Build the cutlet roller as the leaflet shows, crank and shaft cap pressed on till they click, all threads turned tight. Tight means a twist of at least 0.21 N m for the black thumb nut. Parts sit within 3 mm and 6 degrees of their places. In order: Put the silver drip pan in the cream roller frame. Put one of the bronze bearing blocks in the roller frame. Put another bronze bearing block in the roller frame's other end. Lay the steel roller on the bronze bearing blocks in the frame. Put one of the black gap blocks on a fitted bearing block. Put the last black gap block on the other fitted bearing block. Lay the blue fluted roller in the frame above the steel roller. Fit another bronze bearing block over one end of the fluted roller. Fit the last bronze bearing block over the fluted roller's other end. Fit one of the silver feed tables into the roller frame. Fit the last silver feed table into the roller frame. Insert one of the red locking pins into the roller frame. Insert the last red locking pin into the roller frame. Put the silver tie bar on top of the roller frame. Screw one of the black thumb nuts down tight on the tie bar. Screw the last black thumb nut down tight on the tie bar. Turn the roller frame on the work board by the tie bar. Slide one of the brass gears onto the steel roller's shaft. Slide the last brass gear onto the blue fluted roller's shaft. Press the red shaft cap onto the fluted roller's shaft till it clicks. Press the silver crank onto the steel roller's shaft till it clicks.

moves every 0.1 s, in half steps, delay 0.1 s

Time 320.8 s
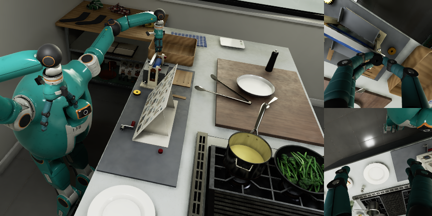C538 R427665440501600501543499590126t500425646i512574647m488574647e358634429 L513712680504600500482501598017t500517645i512483645m488484646e444673654

L494502498503610503500t500480491
L494502498504610501500
L492502499504608501500e494508504
L492502499504608501500
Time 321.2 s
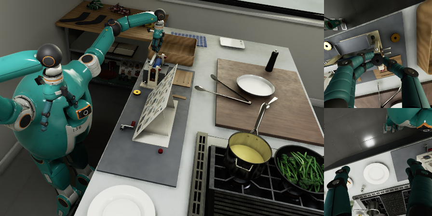C538 R427665440501600501543499590126t500425646i512574647m488574647e358635428 L514712680504600499559498581017t500518645i512484645m488484646e444673654

L493502502504608501500
L493502502504608501500t500480491i500513495
L493502502504608501500
L492502504504608501500
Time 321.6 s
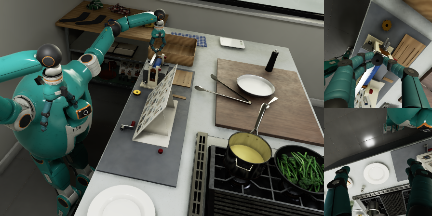C538 R427665440501600501543499590126t500425646i512574647m488574647e358635429 L514712679504600499599496514017t500518645i512484645m488485646e444674654

L492502504504606501500e499508504
L494502504504606501500
L494502504504608501500
L494502504504608501500
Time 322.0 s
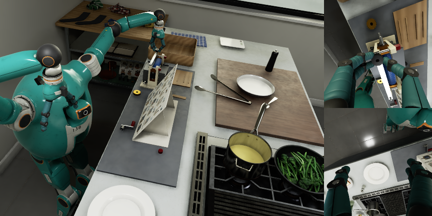C538 R427665440501600501543499590126t500425646i512574647m488574647e358635429 L513712679504600499580496439017t500518645i512484645m488485645e444674654

L493502506504608501500
L495500507504608501500
L496500505504608501500e500506500
L496502505504608501500
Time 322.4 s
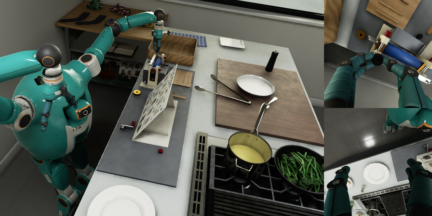C538 R427665440501600501543499590126t500425646i512574647m488574647e358635429 L513712679504600499512499401017t500518645i512484645m488485646e444674654

L496502505504608501500t500479491m500511496
L498500506504606501500
L499500504503608499500
L499500504503600499500e499506504
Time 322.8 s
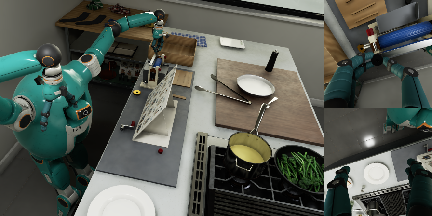C538 R427665440501600501543499590126t500425646i512574647m488574647e358635428 L513712679503600499438502422017t500517645i512483645m488485646e444674654

L499500504502564501500
L499500504502524501500t500482492
Li500514495
hold
